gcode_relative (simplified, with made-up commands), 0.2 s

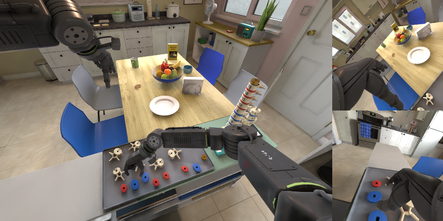R 372 96 63, -43 9 -90, 20 98 0, 29, tips 13 10 105, 12 68 105, 5 36 62, -8 34 55, -18 33 50. L 556 121 434, 0 0 -100, -100 0 0, 81, tips 13 10 103, 18 -89 104, 3 -90 105, -11 -90 102, -24 -88 86. Base. Head -8 44. Camera 136 -11 663, 71 -10 -70, -14 -99 0

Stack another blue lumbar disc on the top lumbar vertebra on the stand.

T1 G91 G1 X0.7 Y-1.5 Z-0.7 A0.0 B0.0 C0.0 S29.5
